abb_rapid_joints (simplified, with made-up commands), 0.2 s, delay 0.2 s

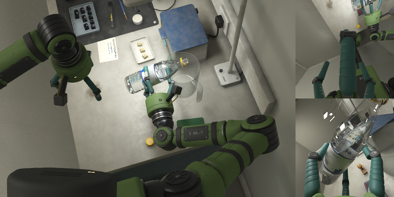R joints 44 60 -92 122 -48 -77 -62, 520 -250 183, 100 -9 -2, -10 -99 -12, 84. L joints 122 3 -87 77 120 -101 78, 410 -57 429, 0 0 -100, 0 -100 0, 102. Torso joints 774. Camera -84 -173 1293, 43 -3 -90, -26 -96 -9
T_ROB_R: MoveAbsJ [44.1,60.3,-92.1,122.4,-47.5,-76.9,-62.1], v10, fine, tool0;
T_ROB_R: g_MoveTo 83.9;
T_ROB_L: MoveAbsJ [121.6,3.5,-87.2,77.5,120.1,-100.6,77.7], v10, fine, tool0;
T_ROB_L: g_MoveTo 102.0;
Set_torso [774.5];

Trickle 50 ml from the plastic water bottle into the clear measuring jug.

T_ROB_R: MoveAbsJ [44.3,57.3,-94.2,114.9,-54.3,-68.9,-47.8], v150, fine, tool0;
T_ROB_R: g_MoveTo 80.9;
T_ROB_L: MoveAbsJ [121.6,3.5,-87.2,77.6,120.2,-100.6,77.8], v10, fine, tool0;
